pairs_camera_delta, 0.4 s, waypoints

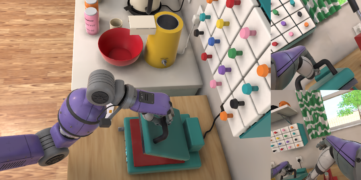R -31 235 397, 30 -36 89, 95 1 -31, 96, tips 15 -12 123, 21 106 124, 4 106 125, -13 107 122. L 87 94 692, 39 56 73, -92 19 35, 0, tips 16 -38 124, 18 -47 123, 6 -44 64, -10 -42 57. Camera 838, 8 -54 -84

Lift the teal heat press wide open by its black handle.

R: position x=-1 y=+1 z=-1 | L: position x=+55 y=-22 z=-24 rotation rx=-0.1 ry=-3.2 rz=+2.0 thumb thumb_x=+4 thumb_y=-35 thumb_z=-18 index index_x=+6 index_y=+27 index_z=-18 middle middle_x=+0 middle_y=-1 middle_z=-1 ring ring_x=+0 ring_y=-1 ring_z=-1
